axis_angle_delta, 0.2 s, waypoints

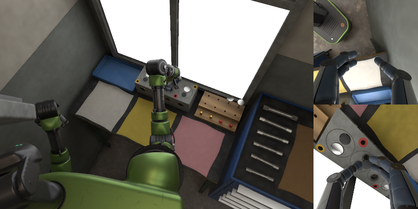R 612 -300 150, 4 1 -100, -34 94 0, 17, tips 0 -17 146, 12 16 146, -12 18 147. L 469 268 164, 0 0 -100, 76 64 0, 40, tips 0 29 146, 12 -28 147, -12 -28 147. Base. Camera -28 -263 1247, 44 4 -90, -6 -100 -7

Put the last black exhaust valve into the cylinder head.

right position: 0.0 -0.1 -0.7; rotation: -0.53 0.82 0.23 0.5; gripper: 0.2; thumb: 0.0 0.9 -0.4; index: 0.0 -0.5 -0.2; middle: 0.0 -0.9 -0.3
left position: 0.0 0.0 0.0; rotation: 0.79 -0.49 -0.37 0.2; gripper: 4.0; thumb: 0.0 0.0 0.0; index: 0.0 0.0 0.0; middle: 0.0 0.0 0.0
base: 0.0 0.0 0.0
